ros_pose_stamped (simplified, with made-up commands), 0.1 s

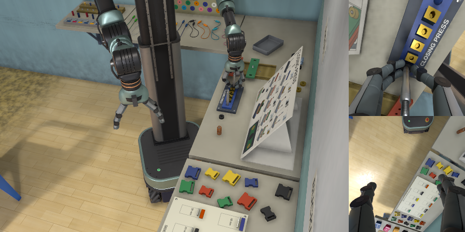R 619 -171 322, 0 0 -100, 0 100 0, 126, tips 0 -75 146, 12 74 147, -12 74 147. L 187 302 41, 0 0 -100, -18 -98 0, 12, tips 0 17 145, 12 -12 146, -12 -14 146. Base. Camera 1466 -161 1102, -73 9 -68, 19 98 -8
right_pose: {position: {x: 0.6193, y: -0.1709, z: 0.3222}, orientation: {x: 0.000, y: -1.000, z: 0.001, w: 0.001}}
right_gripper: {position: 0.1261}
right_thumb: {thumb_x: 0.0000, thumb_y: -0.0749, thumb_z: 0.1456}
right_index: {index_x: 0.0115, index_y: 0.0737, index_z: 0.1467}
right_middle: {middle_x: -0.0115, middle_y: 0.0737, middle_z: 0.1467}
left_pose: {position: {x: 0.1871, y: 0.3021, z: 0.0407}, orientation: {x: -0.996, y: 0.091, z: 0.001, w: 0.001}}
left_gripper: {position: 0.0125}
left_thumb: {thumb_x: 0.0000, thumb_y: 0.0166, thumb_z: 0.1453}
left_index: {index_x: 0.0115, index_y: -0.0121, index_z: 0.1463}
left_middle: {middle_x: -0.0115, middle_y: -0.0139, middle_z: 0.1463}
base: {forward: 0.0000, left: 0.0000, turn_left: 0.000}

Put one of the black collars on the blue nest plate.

right_pose: {position: {x: 0.6193, y: -0.1709, z: 0.3221}, orientation: {x: 0.000, y: -1.000, z: 0.001, w: 0.001}}
right_index: {index_x: 0.0115, index_y: 0.0736, index_z: 0.1468}
right_middle: {middle_x: -0.0115, middle_y: 0.0736, middle_z: 0.1468}
left_pose: {position: {x: 0.1873, y: 0.3014, z: 0.0406}, orientation: {x: -0.996, y: 0.091, z: 0.001, w: 0.001}}
left_gripper: {position: 0.0000}
left_thumb: {thumb_x: 0.0000, thumb_y: 0.0106, thumb_z: 0.1433}
left_index: {index_x: 0.0115, index_y: -0.0081, index_z: 0.1443}
left_middle: {middle_x: -0.0115, middle_y: -0.0079, middle_z: 0.1443}
base: {forward: 0.0000, left: -0.0002, turn_left: 0.000}
